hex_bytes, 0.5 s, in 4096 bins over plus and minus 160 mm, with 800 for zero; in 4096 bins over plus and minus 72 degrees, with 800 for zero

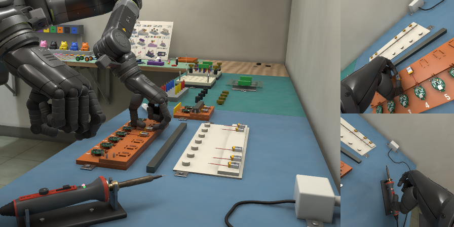R -145 175 510, 0 100 0, 97 0 -23, 15, tips 17 26 107, 18 68 108, 6 43 74, -10 40 66, -22 39 60. L -42 267 878, 0 100 -3, -97 0 23, 9, tips 17 -30 107, 18 -62 109, 7 -44 68, -10 -41 61, -22 -40 55. Base. Camera 1066, 1 25 97, 100 -3 0

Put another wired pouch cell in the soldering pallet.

801804802800800800D818008008008008008008008008008008008008008008007F98037FE800800800DB88008177FF7F37CE7FA80180082D80381383480180C821800800800
